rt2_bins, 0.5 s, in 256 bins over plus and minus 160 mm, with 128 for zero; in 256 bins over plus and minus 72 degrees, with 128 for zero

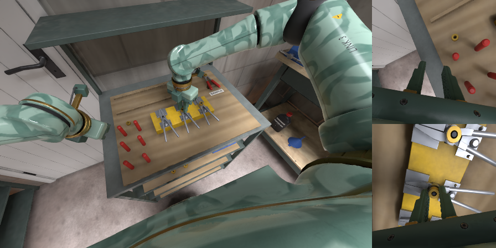R 494 -141 72, -1 0 -100, -84 -54 0, 19. L 473 168 121, 50 3 -87, -51 -80 -32, 30. Base. Camera 156 -25 482, 52 -20 -83, -36 -93 0

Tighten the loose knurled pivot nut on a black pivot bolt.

0 128 129 128 128 128 133 188 128 128 128 128 128 128 185 128 128 128
